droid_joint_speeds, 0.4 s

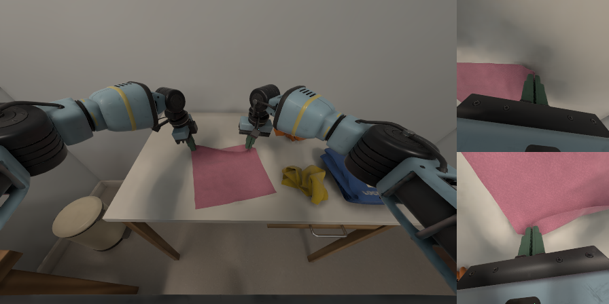R joints 111 13 -84 55 -94 83 -138, 652 -82 868, 4 14 -99, -1 99 14, 2. L joints 121 21 -106 61 108 -71 -53, 646 143 863, 2 -18 -98, 100 1 2, 2. Torso joints 388. Base. Head 0 46. Camera 202 0 1293, 70 0 -72, 0 -100 0

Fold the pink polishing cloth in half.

[0.01, -0.05, -0.01, -0.10, -0.02, -0.02, -0.05, 0.98, -0.02, -0.03, 0.02, -0.08, -0.01, 0.01, -0.04, 1.00, 0.000, 0.000, 0.000, 0.000, 0.00, 0.00]
